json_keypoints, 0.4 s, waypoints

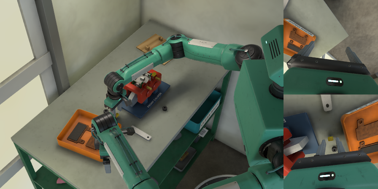R 637 -301 54, 0 -2 -100, 61 79 -1, 35. L 653 46 202, 0 0 -100, 0 100 0, 110. Base. Camera 545 810 1415, -2 -67 -74, -100 3 0
{"right": {"points": [636.4, -299.1, 174.5, 620.4, -322.5, 54.7, 653.5, -279.2, 54.2]}, "left": {"points": [653.1, 45.6, 321.8, 652.8, 110.8, 201.9, 653.0, -19.2, 201.7]}, "base": [0.0, 0.0, 0.000]}

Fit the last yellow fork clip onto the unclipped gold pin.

{"right": {"points": [636.5, -299.8, 154.0, 620.6, -323.3, 34.3, 653.7, -280.0, 33.8]}, "left": {"points": [653.3, 45.5, 321.9, 653.0, 110.6, 201.9, 653.1, -19.4, 201.8]}, "base": [-0.1, -0.1, 0.000]}
